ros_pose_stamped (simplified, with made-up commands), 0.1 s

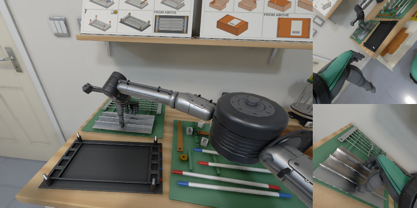R 699 67 855, 1 1 -100, 98 -21 1, 71, tips 15 0 125, 21 85 126, 4 88 125, -12 88 122, -27 89 109. L 305 386 1011, 0 1 -100, -86 50 1, 96, tips 15 12 123, 21 -106 124, 4 -106 125, -13 -107 122, -28 -104 102. Base. Head -6 14. Camera 218 -10 1196, 86 -10 -49, -10 -99 3
right_pose: {position: {x: 0.6993, y: 0.0672, z: 0.8549}, orientation: {x: 0.777, y: 0.630, z: 0.005, w: 0.000}}
right_gripper: {position: 0.0713}
right_thumb: {thumb_x: 0.0150, thumb_y: 0.0004, thumb_z: 0.1246}
right_index: {index_x: 0.0214, index_y: 0.0854, index_z: 0.1256}
right_middle: {middle_x: 0.0042, middle_y: 0.0880, middle_z: 0.1253}
right_ring: {ring_x: -0.0125, ring_y: 0.0876, ring_z: 0.1216}
right_little: {little_x: -0.0274, little_y: 0.0886, little_z: 0.1094}
left_pose: {position: {x: 0.3046, y: 0.3865, z: 1.0106}, orientation: {x: -0.498, y: 0.867, z: 0.003, w: 0.000}}
left_gripper: {position: 0.0960}
left_thumb: {thumb_x: 0.0151, thumb_y: 0.0120, thumb_z: 0.1231}
left_index: {index_x: 0.0211, index_y: -0.1057, index_z: 0.1242}
left_middle: {middle_x: 0.0040, middle_y: -0.1062, middle_z: 0.1253}
left_ring: {ring_x: -0.0125, ring_y: -0.1069, ring_z: 0.1215}
left_little: {little_x: -0.0281, little_y: -0.1044, little_z: 0.1022}
base: {forward: 0.0000, left: 0.0000, turn_left: 0.000}
head: {pan: -0.105, tilt: 0.243}

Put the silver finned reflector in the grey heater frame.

right_pose: {position: {x: 0.6992, y: 0.0673, z: 0.8549}, orientation: {x: 0.777, y: 0.630, z: 0.005, w: 0.000}}
right_gripper: {position: 0.0524}
right_thumb: {thumb_x: 0.0160, thumb_y: 0.0274, thumb_z: 0.1235}
right_index: {index_x: 0.0204, index_y: 0.0734, index_z: 0.1246}
right_middle: {middle_x: 0.0041, middle_y: 0.0800, middle_z: 0.1243}
right_ring: {ring_x: -0.0125, ring_y: 0.0846, ring_z: 0.1216}
right_little: {little_x: -0.0277, little_y: 0.0905, little_z: 0.1089}
left_pose: {position: {x: 0.3044, y: 0.3863, z: 1.0108}, orientation: {x: -0.498, y: 0.867, z: 0.003, w: 0.000}}
